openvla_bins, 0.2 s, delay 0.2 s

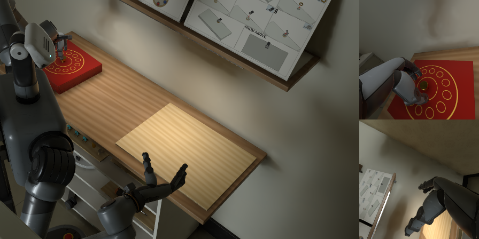R -43 126 1293, 13 -77 62, 91 34 24, 96, tips 17 -13 122, 29 106 123, 6 107 125, -18 107 121. L -543 -312 2076, 0 70 72, 7 72 -69, 51, tips 17 -13 124, 27 -80 125, 6 -80 124, -13 -40 67. Base. Camera 1399, 12 -71 -69

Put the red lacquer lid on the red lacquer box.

128 128 128 128 128 128 255 128 128 128 128 128 128 128 128 128 128 128 128 154 138 105 128 128 128 134 128 128 128 128 128 128 128 128 128 128 128 128 128 128 128
